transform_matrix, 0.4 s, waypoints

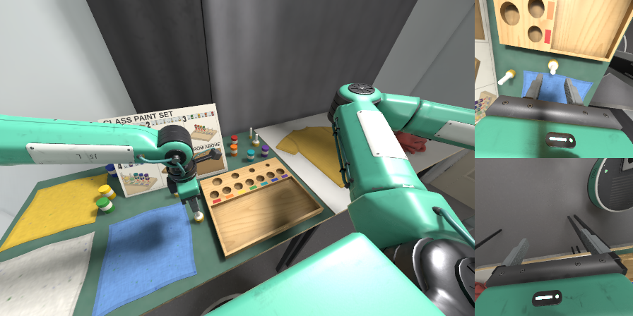R 80 -683 142, 0 0 -100, 0 100 0, 110. L 434 -19 118, 1 -1 -100, -100 0 -1, 45. Base. Camera 132 -35 531, 69 -29 -66, -39 -92 0
right matrix: -1.000 0.000 -0.002 0.080 0.000 1.000 0.002 -0.683 0.002 0.002 -1.000 0.142; gripper: 0.110
left matrix: -0.001 -1.000 0.007 0.434 -1.000 0.001 -0.006 -0.019 0.006 -0.007 -1.000 0.118; gripper: 0.045
base: 0.000 0.000 0.000

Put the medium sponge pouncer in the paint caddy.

right matrix: -1.000 0.000 -0.002 0.080 0.000 1.000 0.001 -0.683 0.002 0.001 -1.000 0.142
left matrix: -0.001 -1.000 0.007 0.434 -1.000 0.001 -0.006 -0.018 0.006 -0.007 -1.000 0.107; gripper: 0.040
base: 0.000 0.000 -0.001
